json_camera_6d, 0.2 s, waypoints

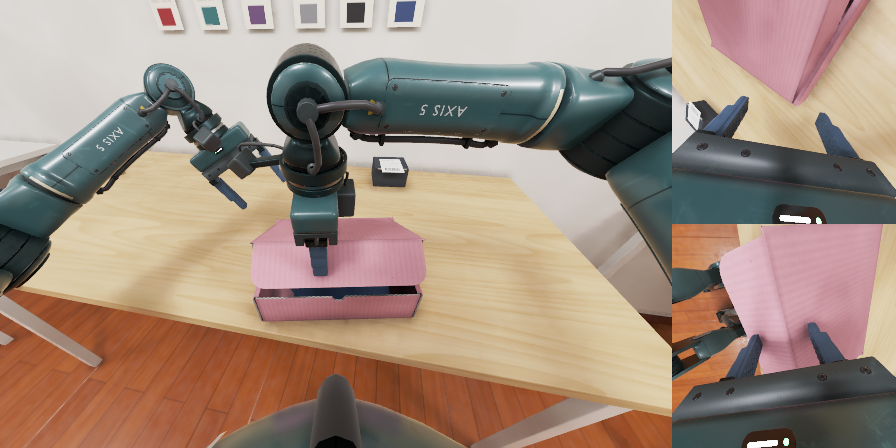R -23 35 339, 0 69 72, -3 -72 69, 65. L -158 -73 472, 49 64 59, -84 53 12, 94. Base. Head 0 38. Camera 1187, 0 -79 -62
{"right": {"position": [-0.023, 0.035, 0.339], "rotation": [-1.000, 0.022, -0.022, -0.031, -0.720, 0.693], "gripper": 0.065}, "left": {"position": [-0.158, -0.073, 0.472], "rotation": [0.239, 0.553, -0.798, -0.840, 0.531, 0.117], "gripper": 0.094}, "base": [0.000, 0.000, 0.000], "head": [-0.001, 0.663]}

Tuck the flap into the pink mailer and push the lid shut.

{"right": {"position": [-0.023, 0.036, 0.339], "rotation": [-1.000, 0.023, -0.022, -0.031, -0.719, 0.694], "gripper": 0.065}, "left": {"position": [-0.142, -0.079, 0.493], "rotation": [0.193, 0.585, -0.788, -0.911, 0.406, 0.078], "gripper": 0.097}, "base": [0.000, 0.000, 0.000], "head": [-0.001, 0.666]}
